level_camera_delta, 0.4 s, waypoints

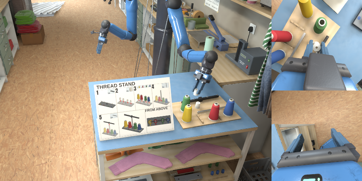R -296 883 1956, -29 91 -29, -18 24 95, 94. L 384 852 1319, -32 91 -27, -64 1 77, 28. Base. Camera 1836, 1 54 84, 100 -2 0

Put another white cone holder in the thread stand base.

R500500500 L360467510500500501472 B500500500
